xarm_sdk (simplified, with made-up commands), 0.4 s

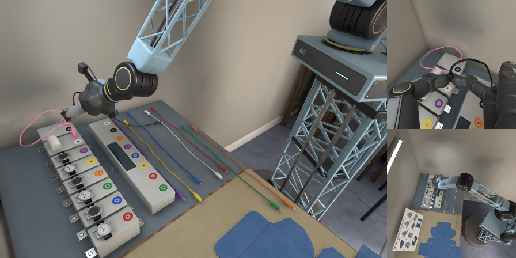R 955 5 188, 69 -44 -58, -57 -82 -5, 4, tips 0 -16 158, 30 107 171, 0 11 161, -30 102 172. Base. Camera 756 662 612, -22 -76 -61, -97 21 9
arm.set_servo_cartesian([954.8, 4.8, 188.4, -174.9, -54.5, -39.2])
arm.set_gripper_position(21)
arm.move_thumb(0.0, -16.4, 158.4)
arm.move_index(30.3, 107.2, 170.7)
arm.move_middle(0.0, 10.6, 161.0)
arm.move_ring(-30.3, 102.2, 172.4)
base.move(0.0, 0.0, 0.0)

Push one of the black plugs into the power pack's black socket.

arm.set_servo_cartesian([1009.5, -54.1, 125.3, -175.2, -55.2, -38.6])
arm.set_gripper_position(1)
arm.move_thumb(0.0, 2.6, 145.5)
arm.move_index(30.3, 110.8, 168.1)
arm.move_middle(0.0, -18.4, 139.0)
arm.move_ring(-30.3, 99.2, 174.1)
base.move(-0.2, 0.0, 0.0)
